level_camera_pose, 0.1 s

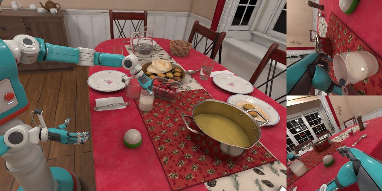R -184 421 392, 60 18 78, 79 0 -61, 63, tips 10 -19 75, 14 80 75, 3 81 77, -8 81 74, -19 78 60. L 54 445 646, 35 90 25, -58 0 82, 29, tips 10 -4 73, 10 -58 73, 4 -29 48, -7 -27 42, -15 -25 39. Camera 1298, 4 58 81, 100 -7 0
R454605348560518578579500439063t500500500i500500500m500500500r500500500l500500500 L513611412535590525442500582029t500500500i500500500m500500500r500500500l500500500

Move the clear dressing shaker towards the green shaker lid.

Ri500501500r500501500 L513609412535590525442500582030
